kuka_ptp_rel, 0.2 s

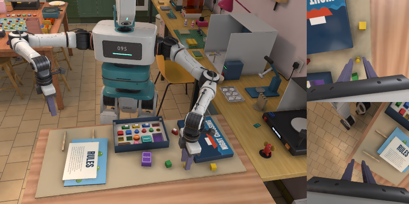R joints 105 60 -99 109 -82 92 -81, 431 -290 152, 0 0 -100, 78 63 0, 28. L joints 77 44 -77 64 80 -89 -52, 570 363 38, 0 0 -100, 95 32 0, 38. Torso joints 353. Base. Camera 1299 240 931, -79 -4 -61, -9 99 5

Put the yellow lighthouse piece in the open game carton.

L: PTP_REL {A1 -0.24, A2 -0.07, A3 -0.02, A4 -0.13, A5 -0.08, A6 0.27, A7 -0.06}
L: GRIP(14.3)
